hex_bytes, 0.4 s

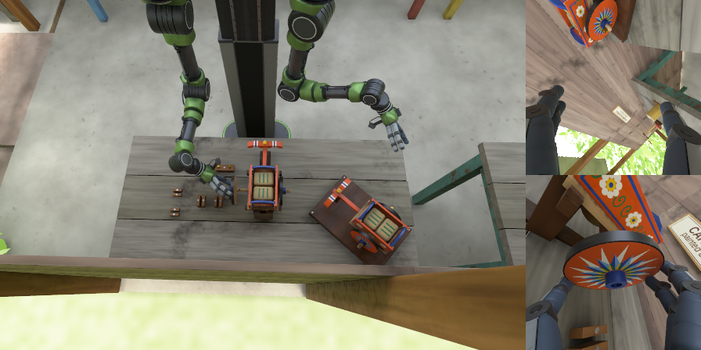R -155 1206 382, 80 29 -53, -7 -83 -55, 109, tips 0 -65 147, 12 69 146, -12 53 149. L 522 1062 522, 42 31 -85, 55 66 51, 126, tips 0 75 146, 12 -74 146, -12 -74 146. Base. Camera 1302, -2 94 35, 100 2 0

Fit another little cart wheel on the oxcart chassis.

85B7E785C8007D67FF42A800800800800800800800800800800800800800800800000800800800800800800800800800800800800
